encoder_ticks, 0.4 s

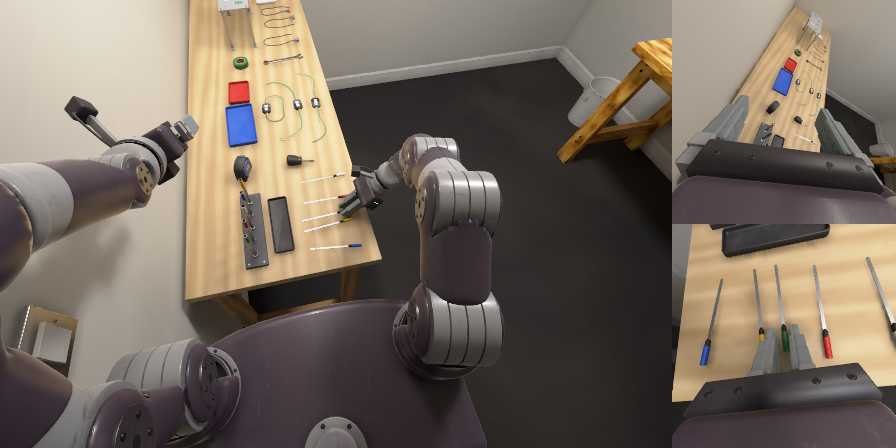R joints 15 62 45 41 -130 -60 -144, 497 -152 18, -2 70 -72, 100 3 0, 19. L joints 1 -19 26 128 -3 -14 -158, 472 194 416, 86 0 -51, 18 -94 29, 94. Torso joints 771. Camera 6 -15 829, 48 -11 -87, -22 -98 0
2219,2752,2561,2512,573,1365,409,19,2061,1831,2348,3499,2013,1887,254,94,771

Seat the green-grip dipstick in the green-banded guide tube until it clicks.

2218,2754,2561,2510,574,1367,406,6,2062,1834,2348,3497,2012,1887,255,94,771
